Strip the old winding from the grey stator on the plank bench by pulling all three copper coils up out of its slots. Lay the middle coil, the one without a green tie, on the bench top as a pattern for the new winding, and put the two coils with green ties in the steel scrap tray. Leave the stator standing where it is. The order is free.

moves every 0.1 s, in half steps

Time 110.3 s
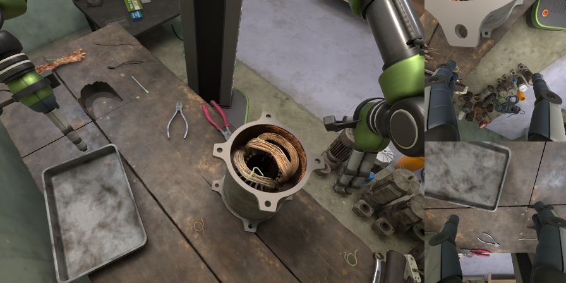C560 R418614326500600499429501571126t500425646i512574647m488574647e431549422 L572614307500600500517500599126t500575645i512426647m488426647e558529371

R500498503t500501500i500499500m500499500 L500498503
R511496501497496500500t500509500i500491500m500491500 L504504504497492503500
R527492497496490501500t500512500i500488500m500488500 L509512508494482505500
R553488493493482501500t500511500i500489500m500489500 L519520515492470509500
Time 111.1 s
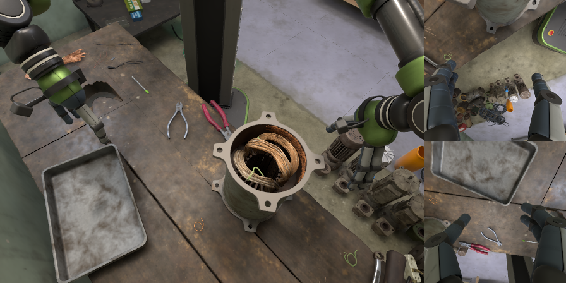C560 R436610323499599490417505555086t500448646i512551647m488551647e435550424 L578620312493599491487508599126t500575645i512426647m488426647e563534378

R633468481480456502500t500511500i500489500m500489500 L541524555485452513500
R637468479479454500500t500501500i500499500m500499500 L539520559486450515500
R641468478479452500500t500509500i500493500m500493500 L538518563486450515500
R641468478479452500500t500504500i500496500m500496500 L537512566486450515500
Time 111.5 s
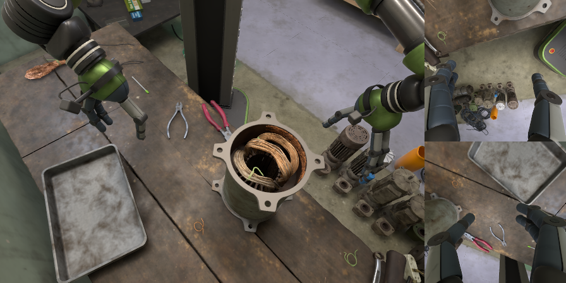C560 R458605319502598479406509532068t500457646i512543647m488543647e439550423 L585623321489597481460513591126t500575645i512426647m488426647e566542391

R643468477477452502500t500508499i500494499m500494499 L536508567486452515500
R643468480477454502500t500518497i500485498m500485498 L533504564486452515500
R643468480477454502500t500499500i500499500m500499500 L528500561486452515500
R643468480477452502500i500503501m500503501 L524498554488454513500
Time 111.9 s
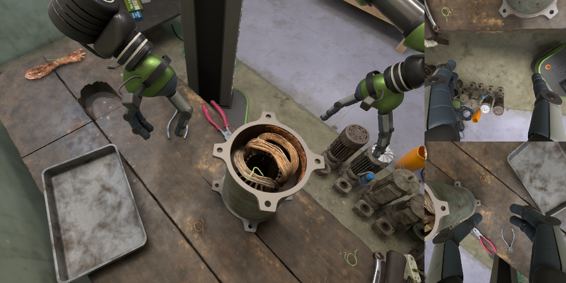C560 R481601315507595468401510506052t500465645i512535646m488535646e445548420 L590624330487595470436515576126t500575645i512426647m488426647e566548405

R641470478477452502500i500507501m500507501 L520496546489456512500
R641472481479452500500t500496500 L514496533492466509500
R641472481479454500500 L506496519494480505500
R638472481477454502500
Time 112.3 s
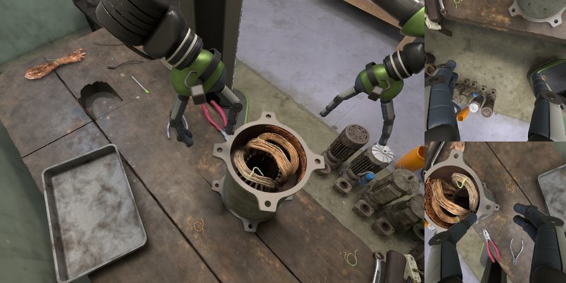C560 R501597311515591461402508482064t500459645i512540647m488540647e452544413 L592624335488593465424515563126t500575645i512426647m488426647e564551413

R634474482477456502500 L498498504
R624478483480458502500
R613482485483462502500
R595486490484468501500
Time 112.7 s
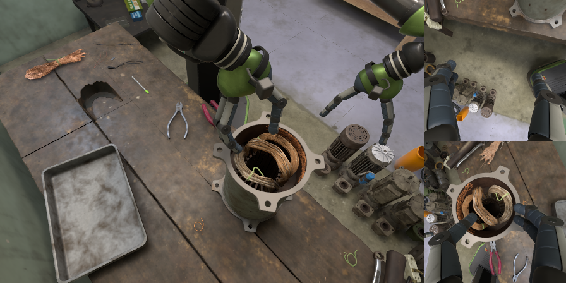C560 R524593307524586455410503457064t500459645i512540647m488540647e460539405 L592624335489593464423515562126t500575645i512426647m488426647e564551414

R578492492487474501500
R555500496492482500500
R531506499494490500500
R511508501
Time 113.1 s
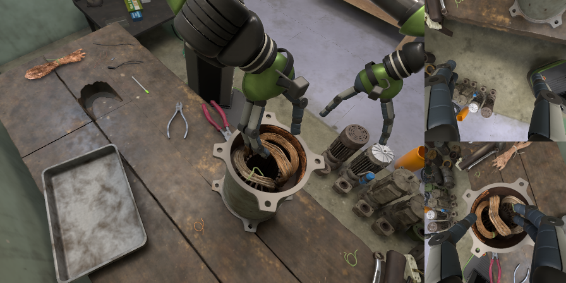C560 R533593306528584454414500448064t500459645i512540647m488540647e465534401 L592624335489593464423515562126t500575645i512426647m488426647e564551414

hold
R497502503
hold
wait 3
R497496503 L498496504
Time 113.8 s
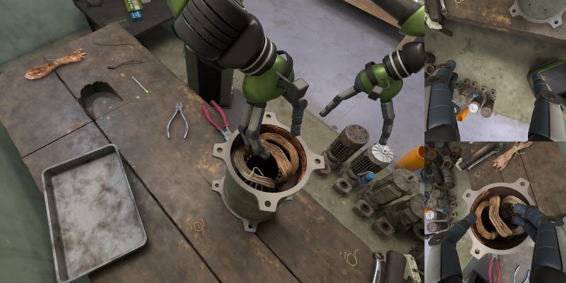C560 R533594306528584453415500448064t500459645i512540647m488540647e465534401 L592624335489593464423515562126t500575645i512426647m488426647e564551414

R497496505
hold
hold
hold
R497500503t500501500i500499500m500499500
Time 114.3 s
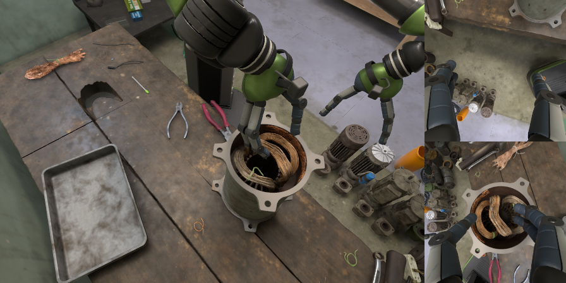C560 R533594306528584453415500448064t500459645i512540647m488540647e465534401 L592624335489593464423515562126t500575645i512426647m488426647e564551414

R497510503t500505500i500495500m500495500
R499524501
R499544501t500505500i500495500m500495500
R500558500t500505500i500495500m500495500
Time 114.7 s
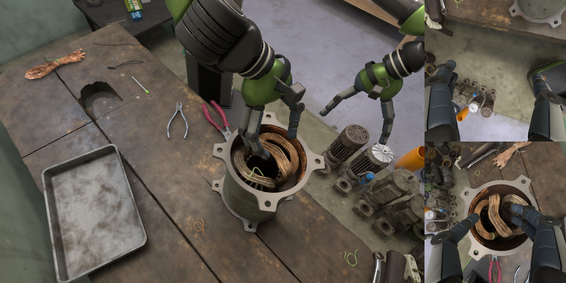C560 R533597306528584453415500448055t500463645i512535647m488535647e466533400 L592624335489593464423515562126t500575645i512426647m488426647e564551414

R500564503t500505500i500495500m500495500
R498562504t500505500i500495500m500495500
R498548504t500505500i500495500m500495500
R497534503t500505500i500494500m500494500
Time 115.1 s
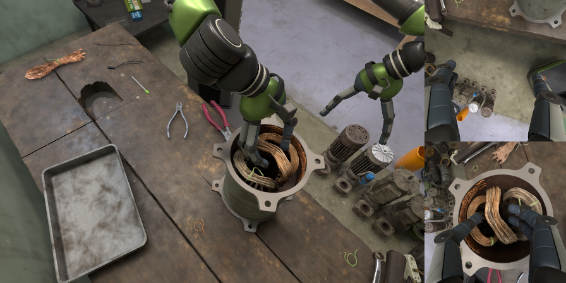C560 R533607306528584453415500448044t500469646i512530647m488530647e467530397 L592624335489593464423515562126t500575645i512426647m488426647e564551414

Rt500505500i500494500m500494500
R497506503t500505500i500494500m500494500
Rt500505500i500494500m500494500
Rt500505500i500494500m500494500
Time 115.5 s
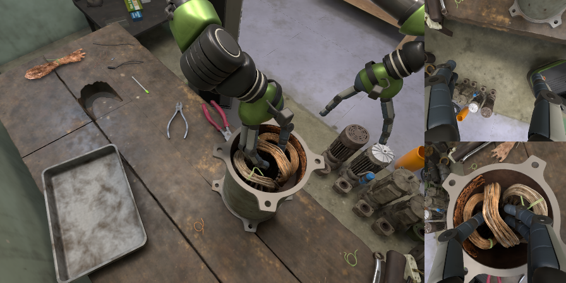C560 R533610306528584453415500448032t500474646i512524647m488524647e468528395 L592624335489593464423515562126t500575645i512426647m488426647e564551414

Rt500505500i500494500m500494500
Rt500505500i500494500m500494500
Rt500505500i500494500m500494500
Rt500505500i500494500m500494500
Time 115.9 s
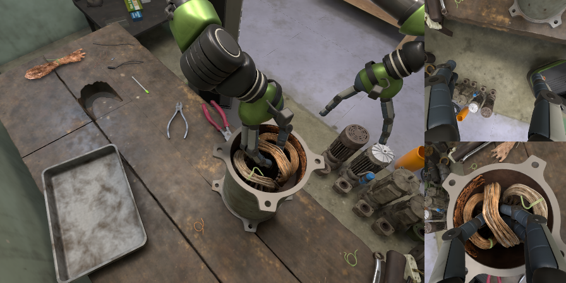C560 R533610306528584453415500448017t500481645i512516647m488516647e468528395 L592624335489593464423515562126t500575645i512426647m488426647e564551414

Rt500505500i500494500m500494500
Rt500505500i500494500m500494500
Rt500505500i500494500m500494500
Rt500505500i500494500m500494500
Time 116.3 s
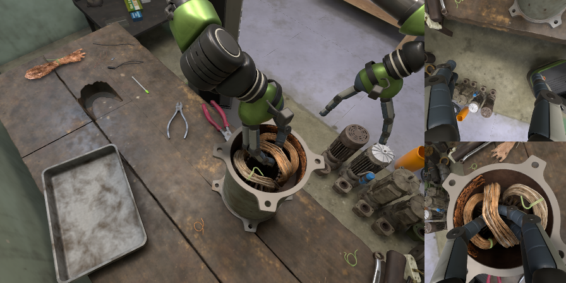C560 R533610306528584453415500448005t500487646i512509647m488509647e468528395 L592624335489593464423515562126t500575645i512426647m488426647e564551414

Rt500505500i500495499m500495499
R498494504t500505500
R498490504t500502499i500497499m500497499
R498484504t500508496i500493497m500492497
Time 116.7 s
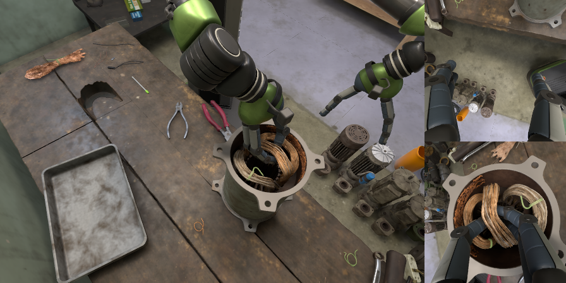C560 R533610306528584453415500448000t500492646i512504646m488506647e468529395 L592624335489593464423515562126t500575645i512426647m488426647e564551414

R498478504t500514491i500488494m500486493
R500470503t500519489i500485492m500483491
R500460503t500519489i500485492m500482491
R501446501499500499500t500520488i500485491m500482491
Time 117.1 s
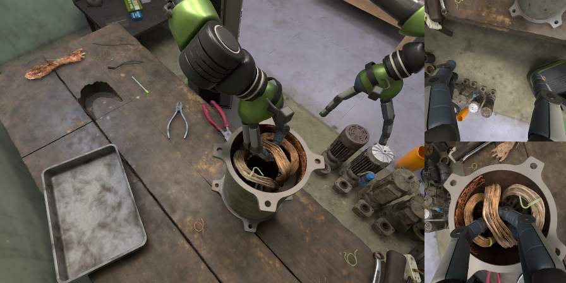C560 R532608306528584454415500448000t500495643i512500645m488503645e467531397 L592624335489593464423515562126t500575645i512426647m488426647e564551414

R501432501496500498500
R500408506
R500396506495502497500
R500384506493502495500
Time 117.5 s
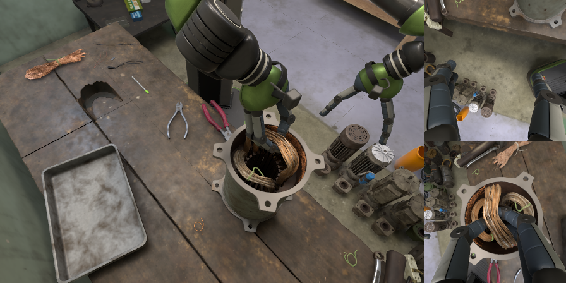C560 R532598306529583453415500447000t500495643i512500644m488502645e465534401 L592624335489593464423515562126t500575645i512426647m488426647e564551414

R498376504493502495500
R498370504493500495500
R497372503493500495500i500486492
R496388504495500497500
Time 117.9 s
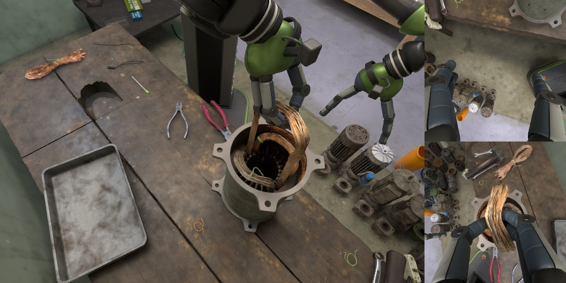C560 R533578306531580449415500447000t500497642i512500644m488500644e464537404 L592624335489593464423515562126t500575645i512426647m488426647e564551414

R497410503495502497500
R499430501
R499450501
R499466501
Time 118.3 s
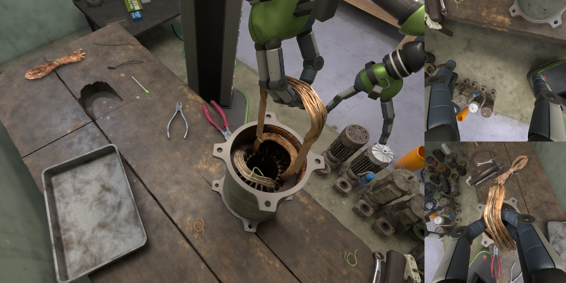C560 R533566306532579447415500448000t500497642i512500644m488500644e464537404 L592624335489593464423515562126t500575645i512426647m488426647e564551414

hold
R498492504
hold
hold
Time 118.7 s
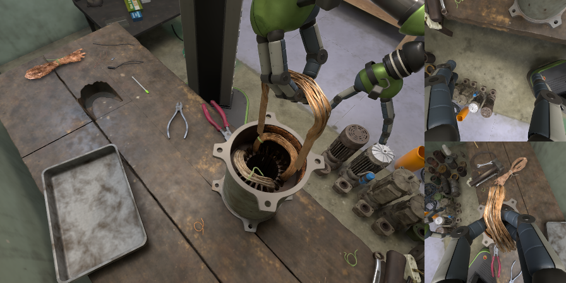C560 R533564306532579447415500448000t500497642i512500644m488500644e464536404 L592624335489593464423515562126t500575645i512426647m488426647e564551414

R487494525503498500500
R476490545504496502500
R463486573505492503500
R454482592507490505500
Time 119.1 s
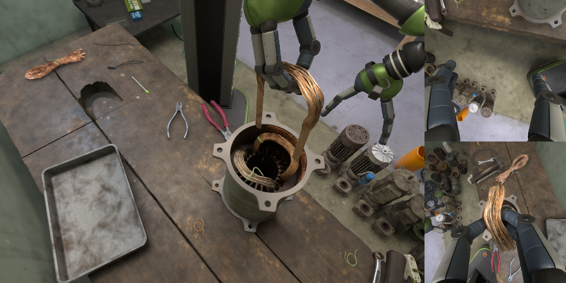C560 R531563310532580449415500447000t500497642i512500644m488500644e462539407 L592624335489593464423515562126t500575645i512426647m488426647e564551414

R446484607508490506500
R443486616511490506500
R441490617512490508500
R443492613511490509500
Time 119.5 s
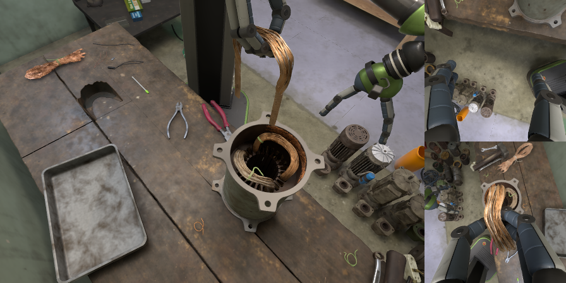C560 R522561329532583455419500442000t500497642i512500644m488500644e457546417 L592624335489593464423515562126t500575645i512426647m488426647e564551414

R449496599509490508500
R459498583508492506500
R471498555
R484498530
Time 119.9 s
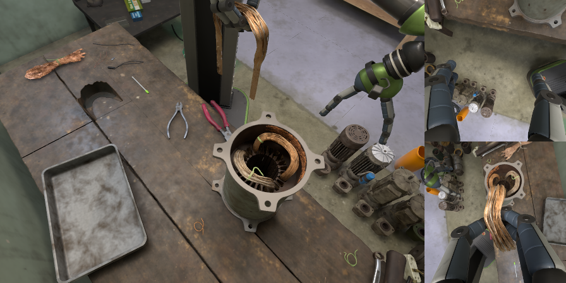C560 R515560342531586460421500438000t500497642i512500644m488500644e453549425 L592624335489593464423515562126t500575645i512426647m488426647e564551414

hold
hold
hold
R498498504
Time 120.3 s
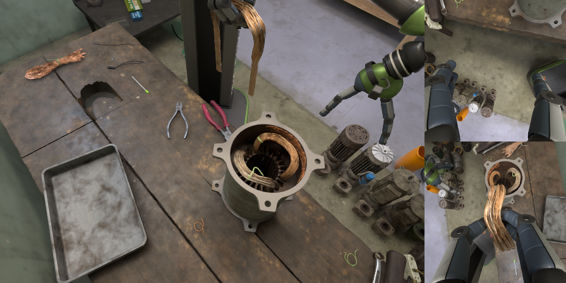C560 R514561343531587461422500438000t500497642i512500644m488500644e452550426 L592624335489593464423515562126t500575645i512426647m488426647e564551414

R498502504 L497502503
R498512504e501514499 L497512503e501514499
R498524504e500526497 L497524503e501526499
R497538503e500540497 L499536501e501542499
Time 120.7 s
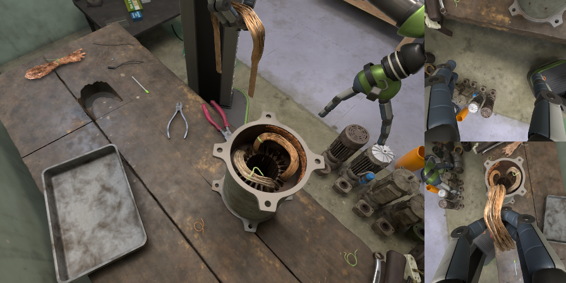C560 R514562344531587461422500438000t500497642i512500644m488500644e452551426 L592626335489593464423515562126t500575645i512426647m488426647e564553414

R499548501e500550497 L499548501e501550499
R499558501e500556500 L500558503e503554497
R499566501e500558503 L500566503e503556497
R498564504e499558501 L500562503e503556497
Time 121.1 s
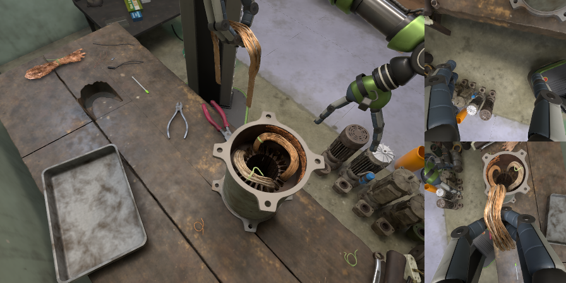C560 R514571344531587461421500438000t500497642i512500644m488500644e452560426 L592635335489593464423515562126t500575645i512426647m488426647e564561414

R498558504e500558500 L499558501e501556499
R498554504e500558500 L499554501e501556499
R497554503e501556499 L497556503e501556499
R497556503e500556500 L497556503e501556499
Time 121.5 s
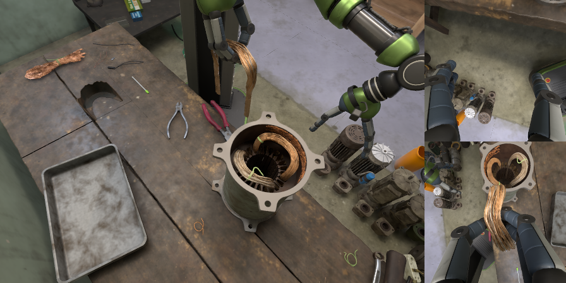C560 R514581344531587461422500438000t500497642i512500644m488500644e452569427 L592644335489593464423515562126t500575645i512426647m488426647e564570414

R497554503e501556499 L497554503e501556499
R497556503e500556500 L499556501e501556499
R499554501e500556497 L500554503e501556499
R500554503e501556499 L500556503e501556499
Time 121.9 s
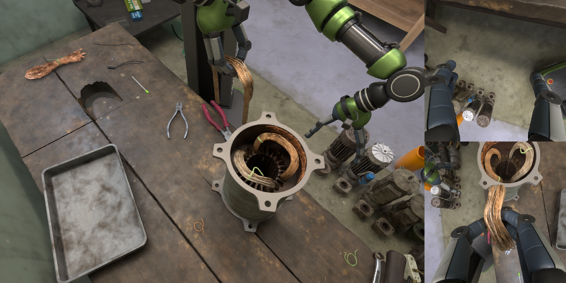C560 R514590344531587461422500438000t500497642i512500644m488500644e452578427 L592653335489593464423515562126t500575645i512426647m488426647e564579414

R500552503e500556497 L500552503e501556499
R498554504e501556499 L499554501e501556499
R497554503e501556499 L499554501e501556499
R497554503e500556500 L499554501e501556499
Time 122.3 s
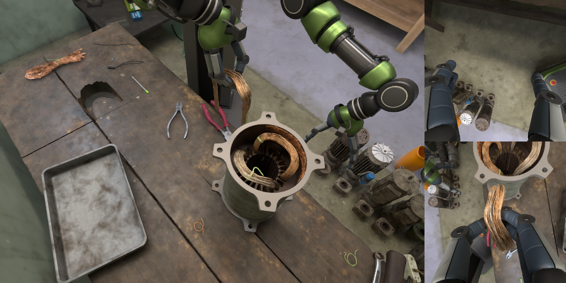C560 R514599344531587461422500438000t500497642i512500644m488500644e452587427 L592662335489593464423515562126t500575645i512426647m488426647e564588414

R499554501e500556497 L499554501e501556499
R499552501e500556497 L499552501e500556500
R499552501e500556497 L499552501e500556500
R498554504e501556499 L499552501e501556499
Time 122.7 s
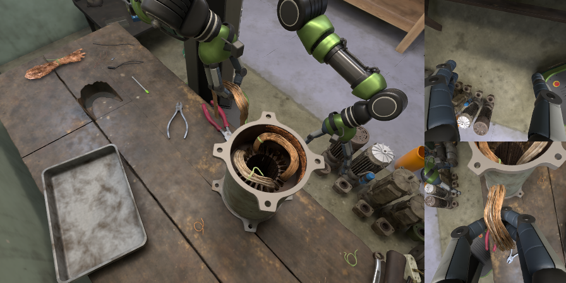C560 R514608344531587461422500438000t500497642i512500644m488500644e452596427 L592671335489593464423515562126t500575645i512426647m488426647e564597414

R498554504e500556500 L498554504e501556499
R498554504e500556500 L500554503e501556499
R499548501e502556496 L500550503e500556500
R499540501e502554493 L499540501e499556501
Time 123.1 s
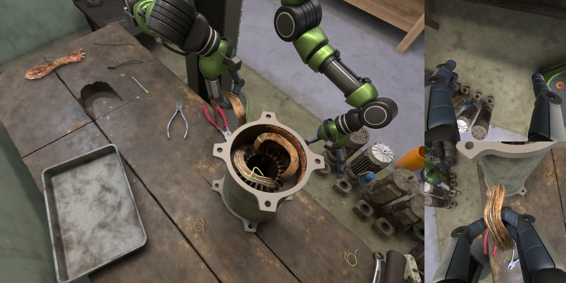C560 R514617344531587461422500438000t500497642i512500644m488500644e452605427 L592680335489593464423515562126t500575645i512426647m488426647e564606414

R499528501e502540493 L499528501e499542501
hold
hold
hold
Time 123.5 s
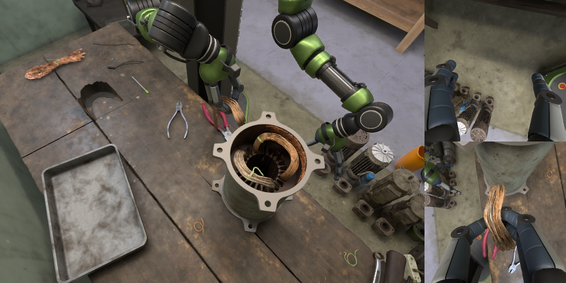C560 R514620344531587461422500438000t500497642i512500644m488500644e452610426 L592684335489593464423515562126t500575645i512426647m488426647e564611414

hold
R485514492
R469526480
R447532462
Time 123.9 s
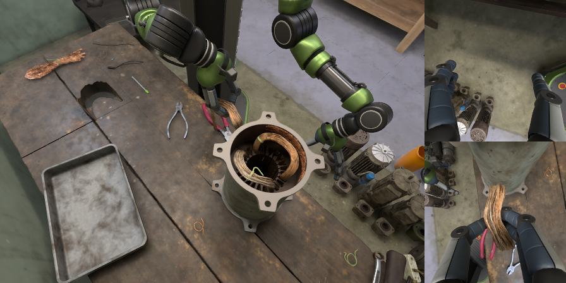C560 R512623342531587461422500438000t500497642i512500644m488500644e452610426 L592684335489593464423515562126t500575645i512426647m488426647e564611414

R431530449
R414528434
R405530427
R398542422
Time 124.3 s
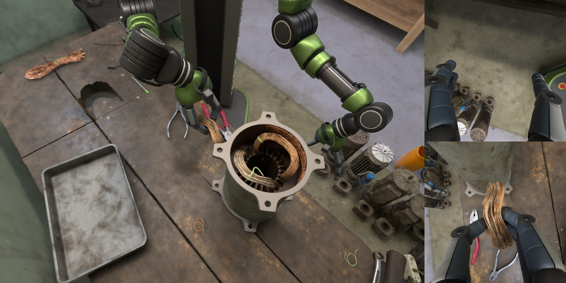C560 R499628331531587461422501438000t500497642i512500644m488500644e449609422 L592684335489593464423515562126t500575645i512426647m488426647e564611414

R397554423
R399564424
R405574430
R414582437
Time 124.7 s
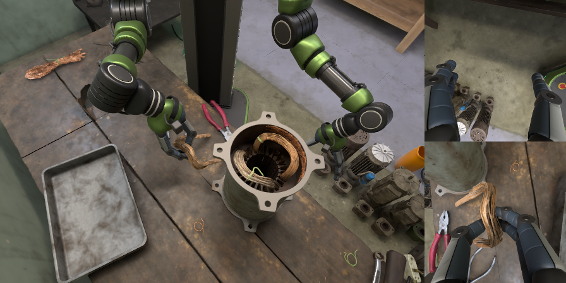C560 R485637320531587461422501438000t500497642i512500644m488500644e444606415 L592684335489593464423515562126t500575645i512426647m488426647e564611414

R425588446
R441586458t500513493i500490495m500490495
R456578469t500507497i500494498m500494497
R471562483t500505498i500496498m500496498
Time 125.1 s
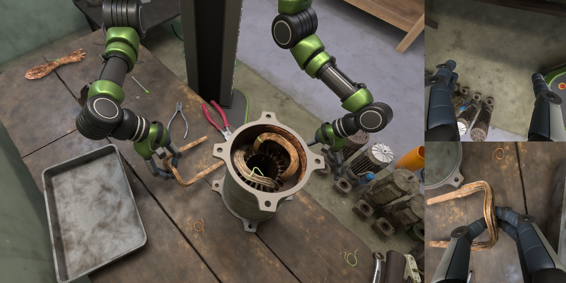C560 R474652312531587461422501438000t500496643i512501645m488501645e441603410 L592684335489593464423515562126t500575645i512426647m488426647e564611414

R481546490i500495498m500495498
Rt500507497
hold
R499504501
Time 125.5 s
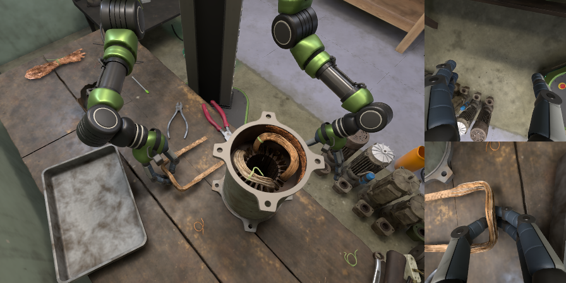C560 R473657311531587461422500438000t500495643i512501645m488501645e441603408 L592684335489593464423515562126t500575645i512426647m488426647e564611414

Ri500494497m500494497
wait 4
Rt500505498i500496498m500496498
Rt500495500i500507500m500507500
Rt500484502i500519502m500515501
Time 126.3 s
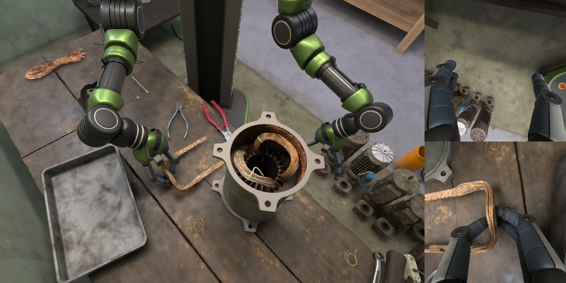C560 R473657311531587461422500438000t500495643i512502645m488502645e441603408 L592684335489593464423515562126t500575645i512426647m488426647e564611414

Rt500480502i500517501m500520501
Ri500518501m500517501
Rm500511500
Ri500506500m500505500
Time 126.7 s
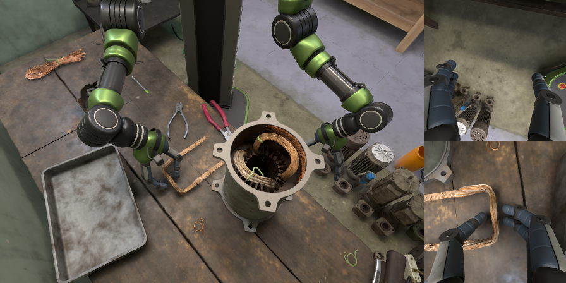C560 R473657311531587461422500438027t500476645i512521646m488521646e441603408 L592684335489593464423515562126t500575645i512426647m488426647e564611414

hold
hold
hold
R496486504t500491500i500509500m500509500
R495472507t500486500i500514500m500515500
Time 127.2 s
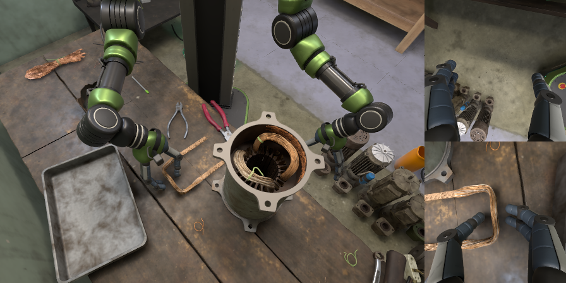C560 R473656311531587461422500438040t500470645i512528646m488528646e441603408 L592684335489593464423515562126t500575645i512426647m488426647e564611414

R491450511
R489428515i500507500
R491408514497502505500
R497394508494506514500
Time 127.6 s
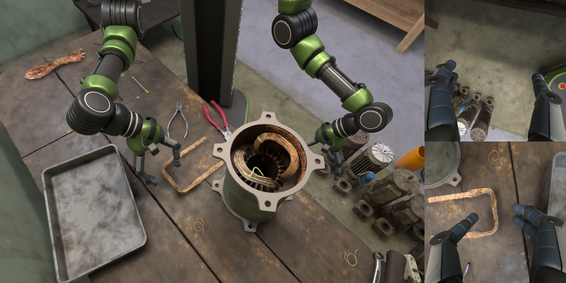C560 R471645313530587460421499438059t500461645i512538646m488538646e440604410 L592684335489593464423515562126t500575645i512426647m488426647e564611414

R506384500490510522500
R516376494488514529500
R526372484487518536500
R535370479485520540500
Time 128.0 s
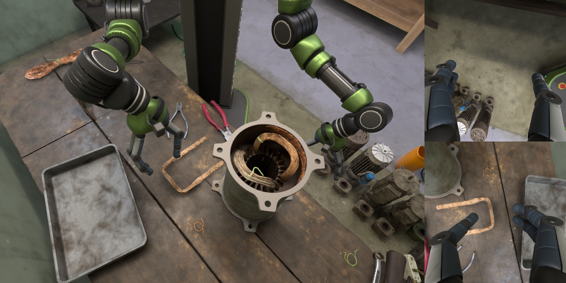C560 R474626311512588453418482445060t500461645i512538646m488538646e444603409 L592684335489593464423515562126t500575645i512426647m488426647e564611414

R545370476482520543500
R554372476483520544500
R562378474483520544500
R571388474483520544500
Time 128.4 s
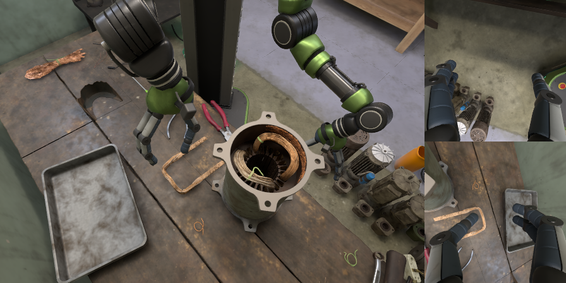C560 R480608307489584446420460455060t500461645i512538646m488538646e454598402 L592684335489593464423515562126t500575645i512426647m488426647e564611414

R581400473485520546500
R591414475486520547500
R599432479488518546500
R606448480489518548500
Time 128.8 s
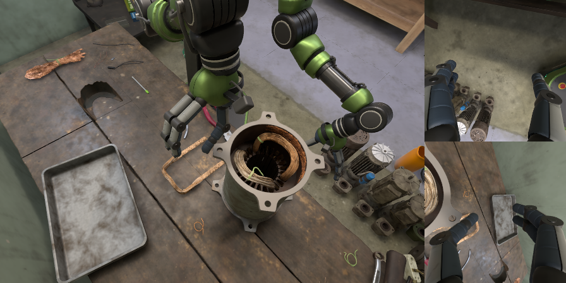C560 R493594302462573443429438467060t500461645i512538646m488538646e469587395 L592684335489593464423515562126t500575645i512426647m488426647e564611414

R607466485489516548500
R607480488489516548500
R601496493490514546500
R594504494492512542500
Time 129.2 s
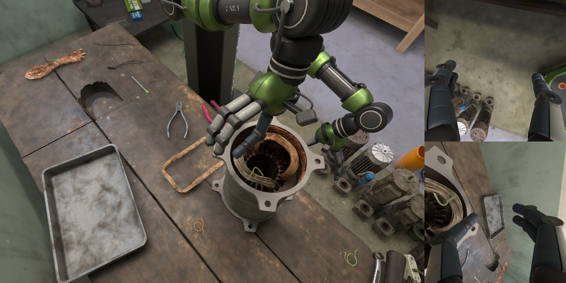C560 R510590299440557445445420477060t500461645i512538646m488538646e486574392 L592684335489593464423515562126t500575645i512426647m488426647e564611414

R578512497494510535500
R561516502494506527500
R538518504496504517500
R518518505
